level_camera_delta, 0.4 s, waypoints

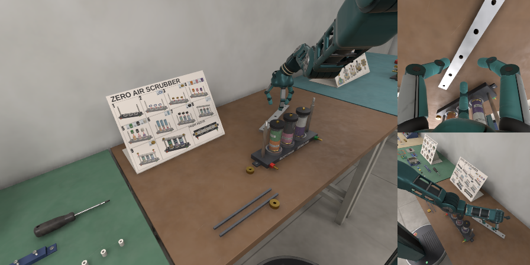R 349 453 927, 0 100 0, 78 0 -62, 63, tips 0 -40 152, 35 20 152, -34 20 152. Base. Camera 1336, -4 53 84, 100 8 0

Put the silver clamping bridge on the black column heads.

R500546500500500500501t500500500i500500500m500500500 B500500500
